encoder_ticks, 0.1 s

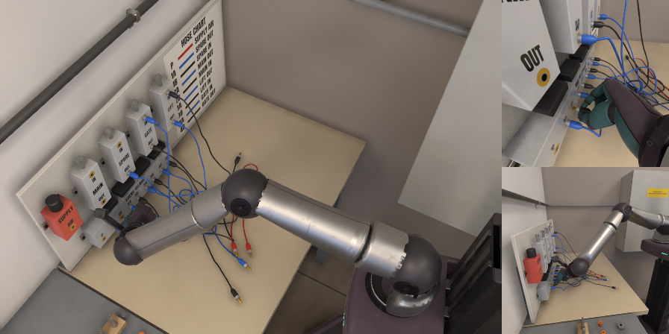R joints 4 77 20 56 95 -63 -10, 761 -91 65, 57 -16 -80, -27 -96 0, 1, tips 15 36 124, 16 59 125, 7 45 63, -10 43 56, -22 42 51. Torso joints 789. Base. Camera 245 507 1280, 16 -57 -80, -96 -27 0
2096,2923,2274,2680,3133,1336,1939,1,15,36,124,16,59,125,7,45,63,-10,43,56,-22,42,51,789,0,0,2048

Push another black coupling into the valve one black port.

2091,2938,2278,2646,3147,1317,1928,0,19,54,117,19,40,117,7,45,63,-10,43,56,-21,42,51,789,0,0,2048
